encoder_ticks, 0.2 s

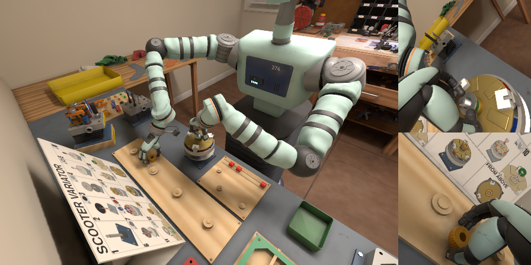R joints 94 58 -109 102 -151 56 -99, 568 -208 14, 0 0 -100, 100 -8 0, 40, tips 12 13 104, 20 65 105, 6 66 105. L joints 64 19 -43 101 98 -97 16, 417 -82 111, 0 0 -100, 0 100 0, 16, tips 14 -19 91, 14 -57 92, 5 -37 60. Torso joints 229. Base. Camera 770 292 580, -52 -54 -66, -70 71 -4
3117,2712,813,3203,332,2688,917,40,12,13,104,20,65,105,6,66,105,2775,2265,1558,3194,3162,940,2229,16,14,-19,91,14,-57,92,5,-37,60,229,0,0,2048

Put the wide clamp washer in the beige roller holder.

3117,2712,813,3203,332,2688,917,40,12,13,104,20,65,105,6,66,105,2779,2268,1559,3197,3167,937,2235,1,14,-21,90,15,-53,90,5,-37,58,229,0,0,2048
